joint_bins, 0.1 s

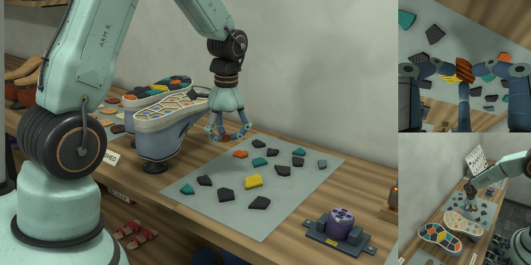R joints -1 11 115 0 43 1, 401 10 100, 0 0 -100, 100 1 0, 27, tips 0 -22 132, 18 10 132, -18 10 132. Torso joints 184. Base. Camera -301 -620 542, 63 66 -41, 72 -70 0

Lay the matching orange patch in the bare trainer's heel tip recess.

125 121 132 127 132 104 21 128 128 127 128 128 128 128 128 128 128 128 128 128
